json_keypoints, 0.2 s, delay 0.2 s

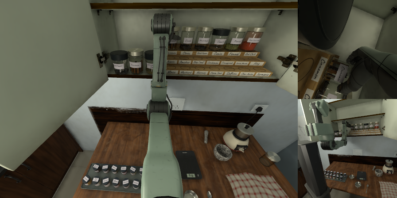R 830 214 900, 88 -38 -27, 42 90 9, 90, tips 19 1 149, 28 111 150, 5 111 150, -16 111 146. Base. Head 24 38. Camera 110 34 1004, 72 32 -62, 40 -92 0
{"arm": {"points": [723.9, 260.0, 932.3, 806.7, 164.1, 895.0, 853.0, 263.7, 904.9], "thumb": [19.5, 1.2, 148.7], "index": [27.7, 110.5, 150.2], "middle": [5.1, 110.6, 150.3], "ring": [-16.4, 110.9, 145.8]}, "base": [0.0, 0.0, 0.000], "head": [0.415, 0.664]}

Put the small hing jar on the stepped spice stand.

{"arm": {"points": [677.1, 275.2, 931.6, 760.0, 179.8, 893.9, 806.0, 278.6, 904.1], "thumb": [19.5, 2.2, 148.7], "index": [27.7, 110.7, 150.2], "middle": [5.1, 110.4, 150.3], "ring": [-16.4, 110.6, 145.8]}, "base": [0.1, 0.0, 0.000]}
